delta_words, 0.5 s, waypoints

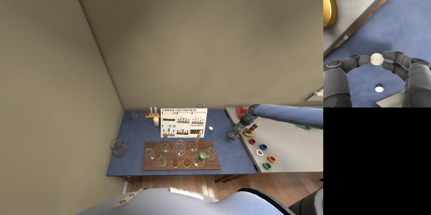R 653 927 494, 0 100 0, -65 1 -76, 27, tips 0 -27 159, 15 21 160, -15 24 161. Base. Camera 984, 0 74 68, 100 1 0

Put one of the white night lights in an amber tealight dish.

R left 102 up 51 near 55 tipaway 0 close 15t500506497i500497498m500493497 B500500500
